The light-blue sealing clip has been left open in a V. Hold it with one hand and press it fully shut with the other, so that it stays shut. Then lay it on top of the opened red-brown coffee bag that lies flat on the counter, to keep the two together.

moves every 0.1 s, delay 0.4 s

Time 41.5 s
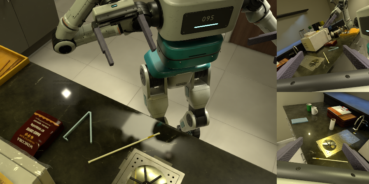C549 R497627397539550423410504457128e428655452 L601634415404507473476524594127e675687480

hold
R500497500 L500497500
R500490500e500490500 L500490500e500491500
R500482500e500482500 L500482500e500482500
R500478500e500478500 L500478500e500478500
R500478500e500478500 L500478500e500478500
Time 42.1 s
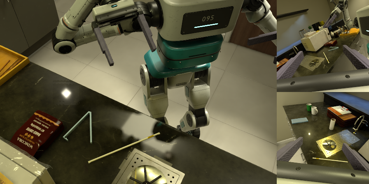C549 R497626397539550423410504457128e428654452 L601634415404507473476524594127e675687480

R500482500e501482501 L500482500e499480502
R500489500e501490501 L500489500e499488502
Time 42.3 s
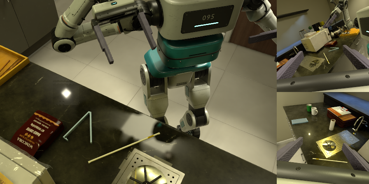C549 R497621397539550423410504457128e428650452 L601628415404507473476524594127e675683480

hold
R500500500 L500500500
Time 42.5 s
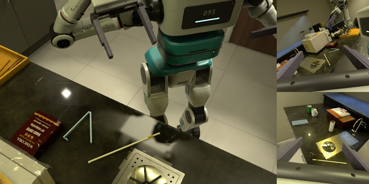C549 R497617397539550423410504457128e428645452 L601625414404507473476524594127e675678480

hold
hold
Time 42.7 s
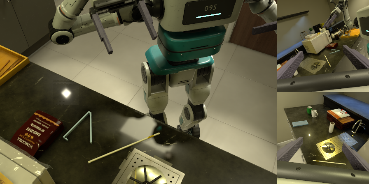C549 R497615397539550423410504457128e428643452 L601622415404507473476524594127e675674480

R491507497501501500460
R480515493501503500460
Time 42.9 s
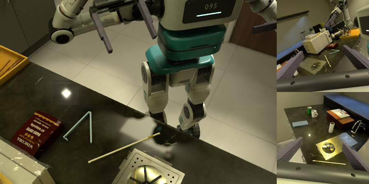C549 R497615397539550423410504457128e428643452 L601622414404507473476524594127e675675480

R470525491502505501460
R463532491503506501465
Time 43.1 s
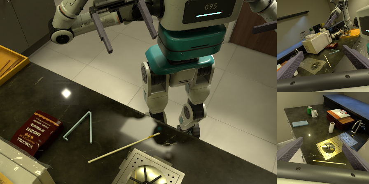C549 R497615397539550423410504457128e428643452 L601622415404507473476524594127e675675480

R460536491504506501500e513541525
R460539492504507501500e513535535
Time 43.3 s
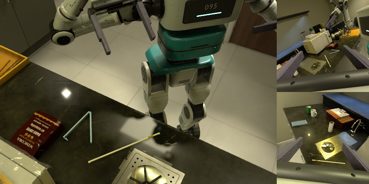C549 R491619395537551422409504460111e429648454 L601622415404507473476524594127e675675480

R461542495504508502500e514530542
R463543497504509502500e517528539
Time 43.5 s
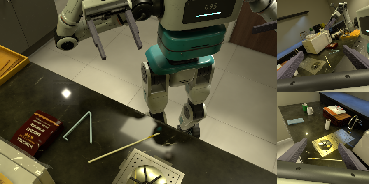C549 R483627393533553422407505464087e432657457 L601622415404507473476524594127e675675480

R464544499504509501500e521526532
R466545499504509501500
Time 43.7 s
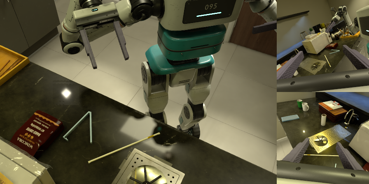C549 R476633391530555422406505467087e435666464 L601622415404507473476524594127e675675480

R468547500503510502500
R470547500502510502500
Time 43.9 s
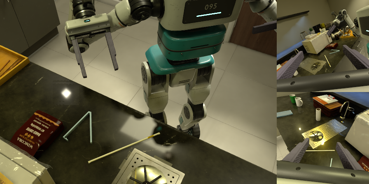C549 R468643391524557422404505474087e439672473 L601622415404507473476524594127e675675480

R471547500500510502500
R473548500499511502500
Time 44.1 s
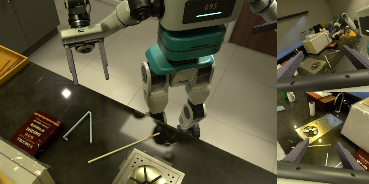C549 R460653390519560422402505480087e444678480 L601622415404507473476524594127e675675480

R477550501498512502500
R483550502497511502500
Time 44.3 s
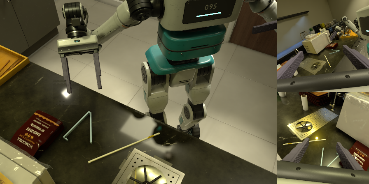C549 R452666390511561422401504489087e451684486 L601622415404507473476524594127e675675480

R493547501497509502500
R502542501498507502500
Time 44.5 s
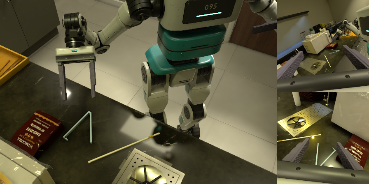C549 R446677390503560420400502498087e460689492 L601622415404507473476524594127e675675480

R507531501
R508520501
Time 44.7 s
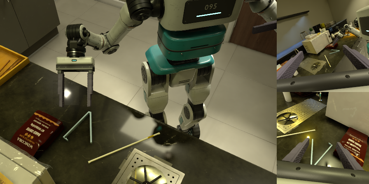C549 R443686391498559419400501504087e471694497 L601622415404507473476524594127e675675480

R505510500
R502503500
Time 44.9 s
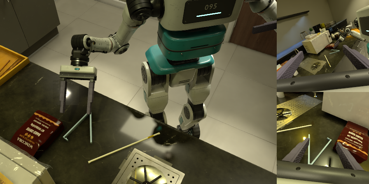C549 R444697391492557418400500510087e482696500 L601622415404507473476524594127e675675480

hold
hold
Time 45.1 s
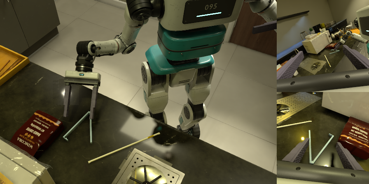C549 R446700391492557418400500510087e487697502 L601622415404507473476524594127e675675480

R500500500500500500493
R502502499
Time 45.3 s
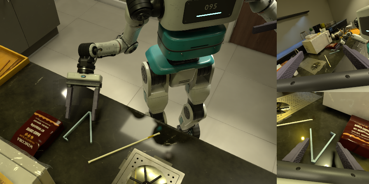C549 R446701391492557418400500510087e488697502 L601622415404507473476524594127e675675480

R503503498
R503502498
R504502498500501499500
R504503498
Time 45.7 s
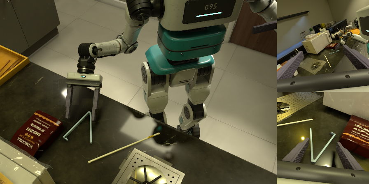C549 R446701391492557418400500510087e488697502 L601622415404507473476524594127e675675480

R503503499
R503502499
